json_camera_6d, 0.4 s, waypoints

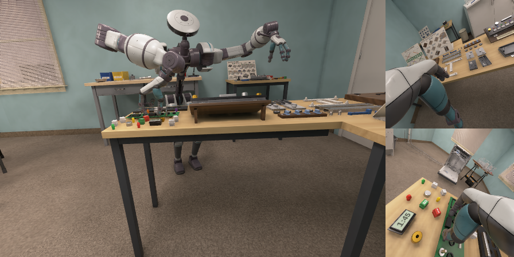R -198 -81 843, 2 95 31, -100 -1 10, 27, tips 21 25 153, 22 90 155, 9 54 93. L 596 -490 1229, 5 95 31, -30 -28 91, 119, tips 22 14 152, 30 -130 154, 6 -130 154. Base. Camera 969, -5 -95 -31
{"right": {"position": [-0.198, -0.081, 0.843], "rotation": [-0.098, 0.309, -0.946, -0.995, -0.013, 0.098], "gripper": 0.027, "thumb": [0.021, 0.025, 0.153], "index": [0.022, 0.090, 0.155], "middle": [0.009, 0.054, 0.093]}, "left": {"position": [0.596, -0.490, 1.229], "rotation": [-0.951, 0.143, -0.274, -0.304, -0.282, 0.910], "gripper": 0.119, "thumb": [0.022, 0.014, 0.152], "index": [0.030, -0.130, 0.154], "middle": [0.006, -0.130, 0.154]}, "base": [0.000, 0.000, 0.000]}

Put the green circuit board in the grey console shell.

{"right": {"position": [-0.199, -0.082, 0.843], "rotation": [-0.098, 0.309, -0.946, -0.995, -0.013, 0.098], "gripper": 0.015, "thumb": [0.021, 0.032, 0.153], "index": [0.023, 0.080, 0.155], "middle": [0.009, 0.054, 0.093]}, "left": {"position": [0.596, -0.490, 1.229], "rotation": [-0.951, 0.143, -0.273, -0.304, -0.282, 0.910], "gripper": 0.119, "thumb": [0.022, 0.014, 0.152], "index": [0.030, -0.130, 0.154], "middle": [0.006, -0.130, 0.154]}, "base": [0.000, 0.000, 0.000]}
